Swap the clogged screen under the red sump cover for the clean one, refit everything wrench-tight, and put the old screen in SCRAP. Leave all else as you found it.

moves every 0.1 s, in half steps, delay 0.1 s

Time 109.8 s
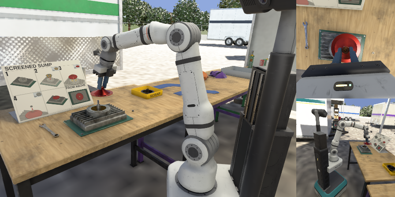C519 R441572499474595519557499582024e530505434

R488526470
R496516488
hold
hold
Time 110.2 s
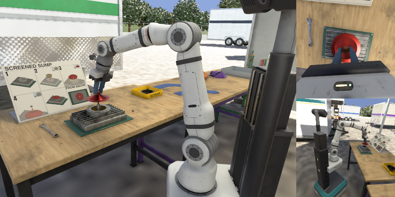C519 R438576493473595518556500583024e530504432

hold
R500512500
R502524500500500498500
R502532500
R500530500
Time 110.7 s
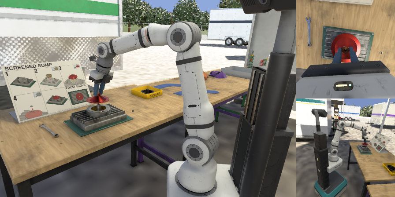C519 R438578493473595518556500583024e529504432

R500528500
R500524500
R500522500
R500520500
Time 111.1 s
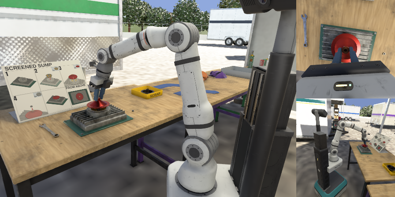C519 R438585493474595518556500583024e528505433

R502518500
R502514500
R500508500
R500504500500500500520
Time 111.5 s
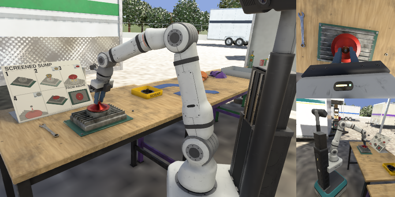C519 R439589493474595518556500583024e527505434

hold
hold
hold
hold
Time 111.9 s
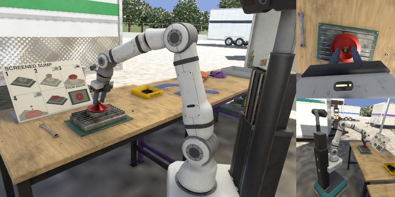C519 R439589493474595518556500583042e527505434

hold
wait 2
R500482500
R502466502500498500480
R514460510500494498500
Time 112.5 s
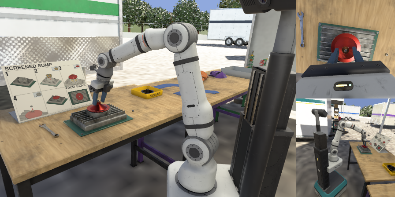C519 R438588493474595518556500583044e527505434

R528466526502488494500
R551484545504468488500
R569504559504450480500
R579522565504438476500
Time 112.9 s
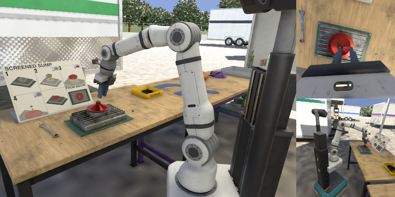C519 R444581498476596516545496589024e530505434

R577530563502434476500
R577538563500432478500
R575544563500432478500
R573550559498432480500
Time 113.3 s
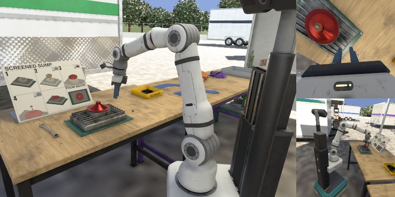C519 R460587511486599509499491600024e529506441

R571556555496432482500
R563562549496438484500
R553562543496448486500
R536550529498466492500
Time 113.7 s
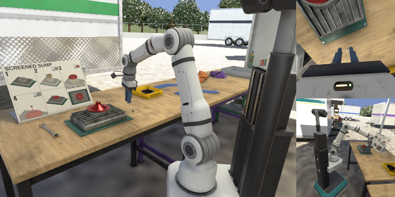C519 R474599524496600502452497588024e527510451

R522536520498484496500
R510518508
hold
hold
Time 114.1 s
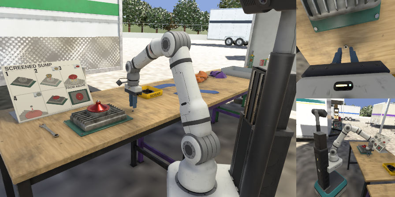C519 R480607528500600499439500579024e526512457

hold
R500510500
R500520500
R500522500
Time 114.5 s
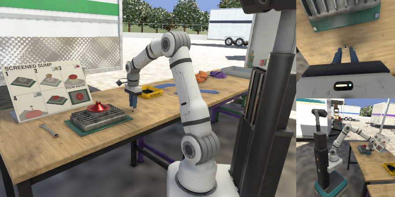C519 R480608528500600500439500579024e526512457

R500518500
R500516500
R500514500
hold
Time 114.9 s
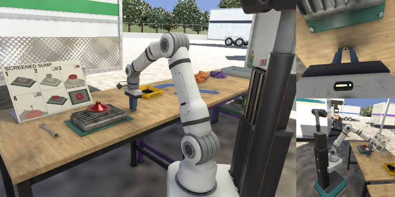C519 R480612528500600500439500579024e525513458

hold
R500500500500500500476
hold
hold
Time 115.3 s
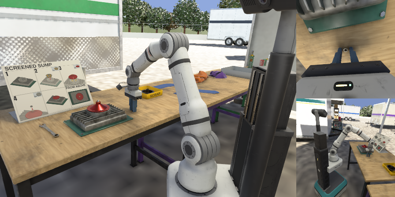C519 R480613528500600500439500579023e525514459

hold
hold
hold
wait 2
R500484500
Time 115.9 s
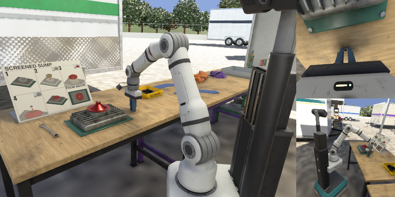C519 R480613528500600500439500579012e525514459

R498464498500498500500
R492438492502490500500
R482424484500478500500
R466416471500460500500
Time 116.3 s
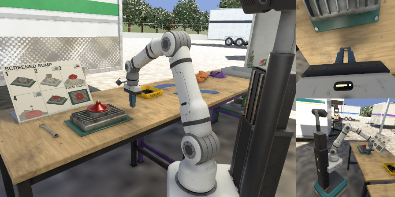C519 R479604527500600500435500576012e526512456

R449418459500448500500
R435426447500442500500
R429438441498440500500
R425450439498440500500
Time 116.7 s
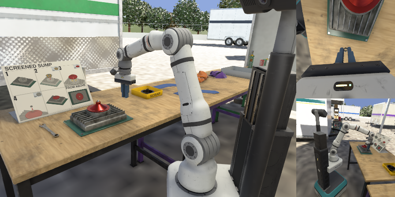C519 R468588518500600501411500547012e526509449

R421458435498440500500
R417468431500442500500
R417476431500444500500
R423490435498450502500
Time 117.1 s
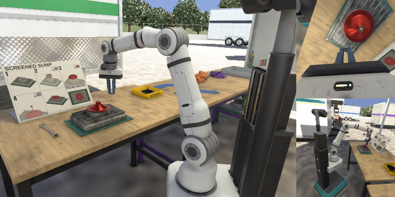C519 R451579504501600501400501505012e521509444

R433502445498462502500
R453514463500478502500
R474520478500490500500
R492514492
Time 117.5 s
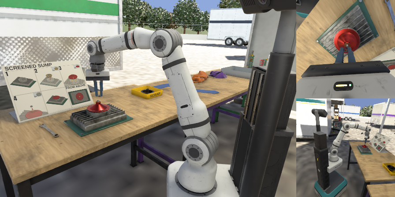C519 R439580493500600501402500481012e516510442

hold
hold
R500500500
hold
R500506500
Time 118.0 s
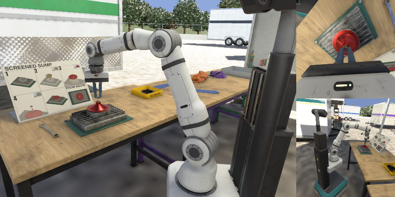C519 R439582493500600500402500480012e515511442

R500514500
R500516500
R500512500
R500508500
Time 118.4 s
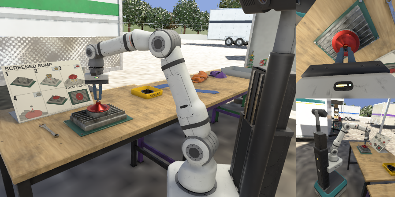C519 R438584493500600500402500481012e515511442

R500508498
R500506498
hold
hold
R500504498498544500500
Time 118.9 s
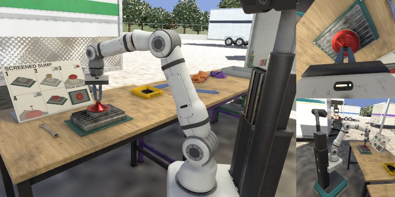C519 R438585493500600501402500481012e514511442

R500504498498588500500
R500504498500610500500
R500504498500612500500
R500504498500610500500
